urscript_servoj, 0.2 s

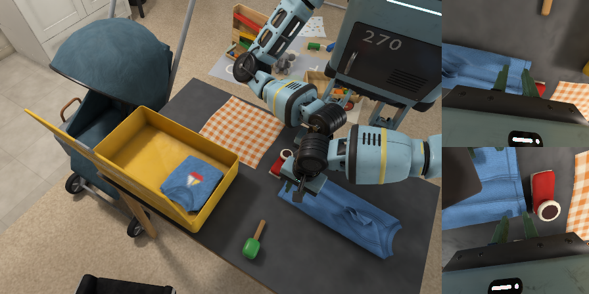R joints 51 23 -64 113 39 -104 72, 343 -81 59, 0 0 -100, -4 -100 0, 30. L joints 95 -4 -108 68 -98 69 72, 458 -71 63, 0 1 -100, -7 -100 -1, 28. Torso joints 460. Base. Camera 872 -65 806, -48 -30 -82, -54 84 0
servoj([0.8936, 0.4073, -1.1105, 1.9745, 0.6846, -1.8146, 1.2610]) # right
rq_move(186) # right
servoj([1.6590, -0.0751, -1.8873, 1.1886, -1.7133, 1.2104, 1.2646]) # left
rq_move(189) # left
set_torso([0.460])
set_base([0.000, 0.000, 0.0000])

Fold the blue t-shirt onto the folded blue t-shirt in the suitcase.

servoj([0.8860, 0.4095, -1.1167, 1.9622, 0.6747, -1.7971, 1.2527]) # right
servoj([1.6374, -0.1043, -1.8925, 1.1494, -1.7240, 1.1979, 1.2829]) # left
